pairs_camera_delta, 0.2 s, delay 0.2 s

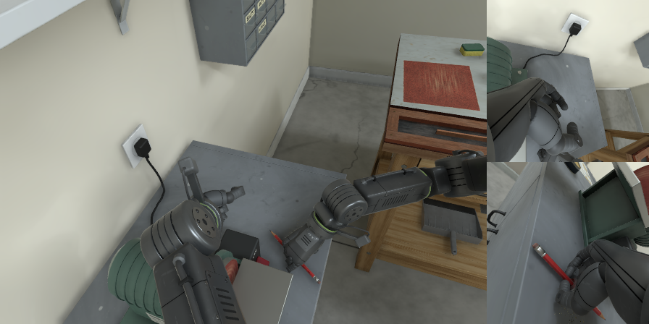R 125 233 759, -6 56 83, -78 49 -38, 1, tips 15 28 90, 16 46 92, 6 38 54, -8 34 49, -18 33 44. L -19 50 565, 68 -25 69, 66 -19 -73, 13, tips 14 -22 90, 14 -58 92, 5 -36 62, -9 -34 56, -18 -33 50. Camera 719, -8 -69 -72

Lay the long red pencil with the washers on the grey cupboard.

R: position x=+0 y=+0 z=+0 grip=+11 thumb thumb_x=+0 thumb_y=-6 thumb_z=+0 index index_x=-1 index_y=+10 index_z=+0 middle middle_x=+0 middle_y=-1 middle_z=+5 ring ring_x=+0 ring_y=+0 ring_z=+3 little little_x=+1 little_y=+0 little_z=+1 | L: position x=+0 y=+0 z=+0 grip=+1 thumb thumb_x=+0 thumb_y=+1 thumb_z=+0 index index_x=+0 index_y=+0 index_z=+0 middle middle_x=+0 middle_y=-1 middle_z=-1 ring ring_x=+0 ring_y=+0 ring_z=-1 little little_x=+0 little_y=+0 little_z=+0
